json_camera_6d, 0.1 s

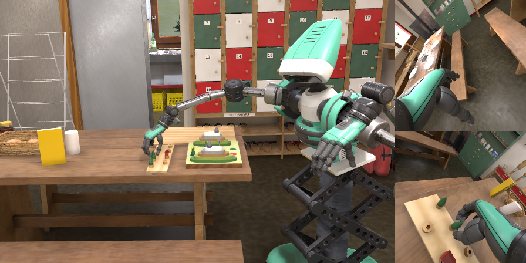R -210 104 1915, -1 96 27, -90 11 -42, 24, tips 15 27 124, 23 67 125, 6 66 125, -10 40 66, -21 39 59. L 366 94 1069, 4 96 29, 96 -11 25, 96, tips 15 12 123, 21 -106 124, 4 -106 125, -13 -107 122, -28 -104 102. Base. Camera 693, -3 -96 -29
{"right": {"position": [-0.210, 0.104, 1.915], "rotation": [0.435, 0.248, -0.865, -0.900, 0.110, -0.421], "gripper": 0.024, "thumb": [0.015, 0.027, 0.124], "index": [0.023, 0.067, 0.125], "middle": [0.006, 0.066, 0.125], "ring": [-0.010, 0.040, 0.066], "little": [-0.021, 0.039, 0.059]}, "left": {"position": [0.366, 0.094, 1.069], "rotation": [-0.271, -0.268, 0.925, 0.962, -0.115, 0.249], "gripper": 0.096, "thumb": [0.015, 0.012, 0.123], "index": [0.021, -0.106, 0.124], "middle": [0.004, -0.106, 0.125], "ring": [-0.013, -0.107, 0.122], "little": [-0.028, -0.104, 0.102]}, "base": [0.000, 0.000, 0.000]}

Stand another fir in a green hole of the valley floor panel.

{"right": {"position": [-0.209, 0.112, 1.917], "rotation": [0.435, 0.248, -0.866, -0.900, 0.108, -0.421], "gripper": 0.025, "thumb": [0.015, 0.026, 0.124], "index": [0.023, 0.067, 0.125], "middle": [0.006, 0.066, 0.125], "ring": [-0.010, 0.040, 0.066], "little": [-0.021, 0.039, 0.058]}, "left": {"position": [0.366, 0.094, 1.069], "rotation": [-0.271, -0.268, 0.925, 0.962, -0.115, 0.249], "gripper": 0.096, "thumb": [0.015, 0.012, 0.123], "index": [0.021, -0.106, 0.124], "middle": [0.004, -0.106, 0.125], "ring": [-0.013, -0.107, 0.122], "little": [-0.028, -0.104, 0.102]}, "base": [0.000, 0.000, 0.000]}
